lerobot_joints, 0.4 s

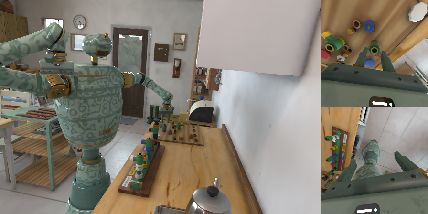R joints 149 75 -101 127 -116 154 -157, 251 -331 442, 0 0 -100, -50 -87 0, 110. L joints 94 115 -115 115 102 -82 -14, 197 556 93, 0 0 -100, -63 -78 0, 39. Torso joints 445. Base. Camera 999 -735 619, -53 80 -26, 82 57 8
{"right_j1.pos": 149.3, "right_j2.pos": 75.4, "right_j3.pos": -100.9, "right_j4.pos": 126.7, "right_j5.pos": -115.8, "right_j6.pos": 154.2, "right_j7.pos": -156.6, "right_grip.pos": 100, "left_j1.pos": 94.5, "left_j2.pos": 115.2, "left_j3.pos": -115.2, "left_j4.pos": 114.7, "left_j5.pos": 102.2, "left_j6.pos": -81.5, "left_j7.pos": -13.6, "left_grip.pos": 35, "t1.pos": 444.9, "forward.pos": 0.0, "left.pos": 0.0, "turn_left.pos": 0.0}

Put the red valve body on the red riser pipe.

{"right_j1.pos": 149.4, "right_j2.pos": 75.4, "right_j3.pos": -100.9, "right_j4.pos": 126.7, "right_j5.pos": -115.8, "right_j6.pos": 154.3, "right_j7.pos": -156.7, "right_grip.pos": 100, "left_j1.pos": 94.4, "left_j2.pos": 114.2, "left_j3.pos": -117.6, "left_j4.pos": 113.7, "left_j5.pos": 100.4, "left_j6.pos": -78.5, "left_j7.pos": -14.3, "left_grip.pos": 35, "t1.pos": 444.9, "forward.pos": -0.1, "left.pos": 0.1, "turn_left.pos": 0.0}
